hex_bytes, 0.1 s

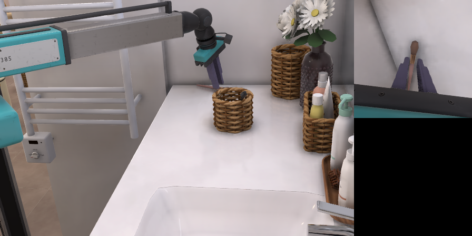R 109 577 1546, 19 95 24, -60 31 -74, 20. Camera 613, -3 42 91, 100 8 0

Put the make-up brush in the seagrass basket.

8007FF833800800800D89
